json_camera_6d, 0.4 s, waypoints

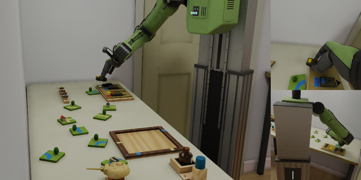R -173 -70 1677, -50 81 29, -5 -37 93, 12, tips 15 29 124, 16 66 126, 7 45 63, -10 43 56. Base. Camera 463, 3 -96 -27
{"arm": {"position": [-0.173, -0.070, 1.677], "rotation": [-0.864, -0.449, -0.228, -0.053, -0.368, 0.928], "gripper": 0.012, "thumb": [0.015, 0.029, 0.124], "index": [0.016, 0.066, 0.126], "middle": [0.007, 0.045, 0.063], "ring": [-0.010, 0.043, 0.056]}, "base": [0.000, 0.000, 0.000]}

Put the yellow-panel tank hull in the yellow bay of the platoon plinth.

{"arm": {"position": [-0.098, -0.067, 1.675], "rotation": [-0.898, -0.383, -0.218, -0.096, -0.312, 0.945], "gripper": 0.000, "thumb": [0.016, 0.038, 0.122], "index": [0.017, 0.056, 0.123], "middle": [0.007, 0.045, 0.063], "ring": [-0.010, 0.042, 0.056]}, "base": [0.000, 0.000, 0.000]}
